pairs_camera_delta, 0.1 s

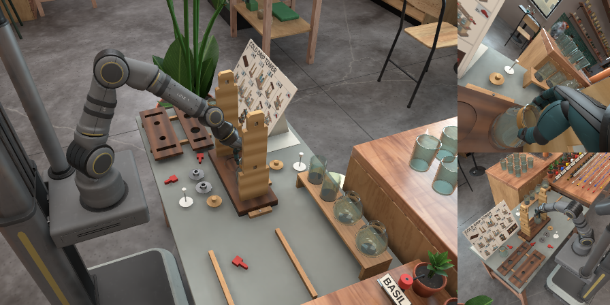R 58 33 1280, 3 74 67, 99 9 -14, 38, tips 12 13 104, 18 63 105, 3 64 105. Base. Camera 1011, -3 -74 -67

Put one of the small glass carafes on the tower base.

position x=+1 y=+1 z=+1 rotation rx=+0.7 ry=-0.1 rz=+0.1 grip=-15 thumb thumb_x=+1 thumb_y=+23 thumb_z=-6 index index_x=-1 index_y=-14 index_z=-3 middle middle_x=+0 middle_y=-8 middle_z=-2 | base forward=+0 left=+0 turn_left=+0.0
